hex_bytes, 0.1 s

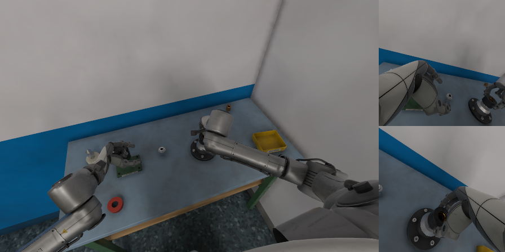R 71 631 500, 0 100 0, -13 0 99, 46, tips 13 19 134, 26 82 135, 6 82 135, -11 44 69. L -198 547 356, 69 59 41, 51 1 -86, 37, tips 13 -14 134, 16 -88 135, 7 -47 80, -11 -43 71. Base. Head -20 48. Camera 738, 0 75 67, 100 0 0

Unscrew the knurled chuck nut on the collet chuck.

7F98058057FA7F2598B368008008008017E57FC8017E98068008007F4800800800800800800A4D800800800800800800800800800800800800800800800800800
